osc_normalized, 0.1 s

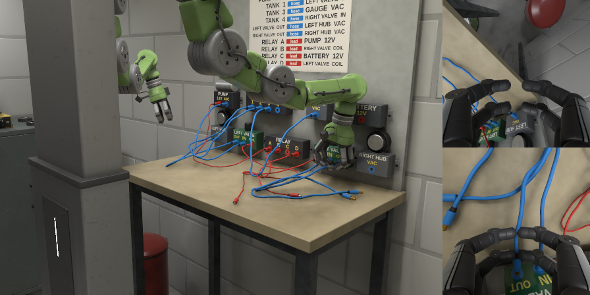R 587 -229 57, 1 21 -98, 1 98 21, 0, tips 18 -6 131, 18 9 131, -18 9 130, -18 -9 130. L 488 468 134, 22 -19 -96, 65 76 0, 14, tips 19 15 130, 18 -15 130, -18 -15 130, -18 15 130. Base. Camera -516 -888 395, 68 70 -21, 72 -70 0

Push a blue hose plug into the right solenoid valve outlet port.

[0.004, -0.002, 0.001, 0.000, 0.000, 0.000, 1.00, 0.000, 0.007, -0.006, 0.000, -0.009, -0.009, 0.000, -0.010, -0.010, 0.000, 0.009, -0.009, 0.000, 0.000, 0.000, 0.000, 0.000, 0.000, 0.77, 0.000, 0.000, 0.000, 0.000, 0.000, 0.000, 0.000, 0.000, 0.000, 0.000, 0.000, 0.000, 0.000, 0.000, 0.000]
